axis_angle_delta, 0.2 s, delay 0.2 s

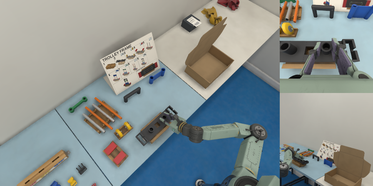R 711 -72 102, 79 0 -62, 0 -100 0, 31. Base. Camera 574 311 1142, 32 -33 -89, -68 -74 3

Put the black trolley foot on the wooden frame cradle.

position: -0.3 0.4 -0.9; rotation: 0.19 -0.48 -0.86 0.4; gripper: 1.9
base: 0.0 0.0 0.0
